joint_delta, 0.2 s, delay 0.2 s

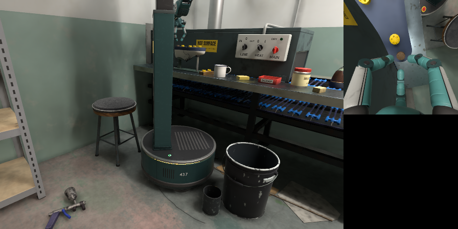R joints -102 44 60 -42 -113 -86, 44 507 921, 1 0 -100, -99 12 -1, 37, tips 0 -27 152, 23 13 152, -23 13 153. Torso joints 703. Base. Camera -197 -1219 910, 11 93 -35, 99 -11 3

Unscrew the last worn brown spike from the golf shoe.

R502505484510501517500t500500500i500500500m500500500 B500500500
